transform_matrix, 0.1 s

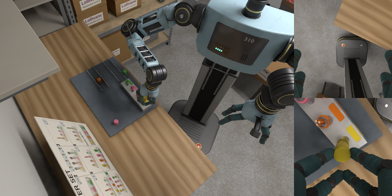R 355 -267 97, 7 -16 -98, -43 89 -18, 16, tips 19 -17 130, 19 15 131, -19 6 130, -19 -5 130. L 434 126 370, 0 0 -100, 0 -100 0, 112, tips 19 66 131, 19 -66 131, -19 -66 131, -19 66 131. Base. Camera 830 -38 965, -48 -22 -85, -48 88 4
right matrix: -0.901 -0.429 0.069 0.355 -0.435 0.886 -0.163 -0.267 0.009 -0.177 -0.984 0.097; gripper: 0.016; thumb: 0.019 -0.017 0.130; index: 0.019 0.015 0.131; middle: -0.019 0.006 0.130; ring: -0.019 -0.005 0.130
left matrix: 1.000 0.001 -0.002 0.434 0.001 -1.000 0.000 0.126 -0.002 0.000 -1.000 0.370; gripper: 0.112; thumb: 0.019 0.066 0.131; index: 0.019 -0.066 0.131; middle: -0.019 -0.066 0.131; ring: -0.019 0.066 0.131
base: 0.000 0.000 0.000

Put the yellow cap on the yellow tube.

right matrix: -0.901 -0.429 0.070 0.355 -0.435 0.886 -0.163 -0.266 0.008 -0.178 -0.984 0.094; gripper: 0.001; thumb: 0.019 -0.005 0.126; index: 0.019 -0.004 0.122; middle: -0.019 -0.012 0.121; ring: -0.019 0.011 0.120
left matrix: 1.000 0.001 -0.002 0.434 0.001 -1.000 0.000 0.126 -0.002 0.000 -1.000 0.371
